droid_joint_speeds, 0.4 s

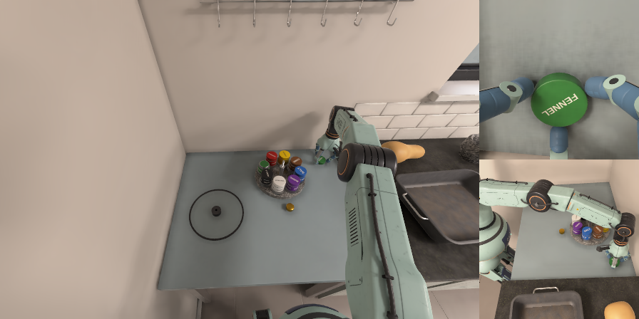R joints 18 70 33 2 71 -87, 660 -222 19, 0 0 -100, 38 93 0, 52, tips 0 -34 147, 30 17 147, -30 17 147. Torso joints 300. Base. Camera 50 207 692, 67 -2 -74, -3 -100 0

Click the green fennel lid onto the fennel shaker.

[0.00, 0.03, -0.03, 0.00, 0.00, 0.00, 0.79, 0.000, 0.042, -0.019, -0.052, -0.031, -0.029, 0.053, -0.030, -0.029, 0.000, 0.000, 0.000, 0.000]
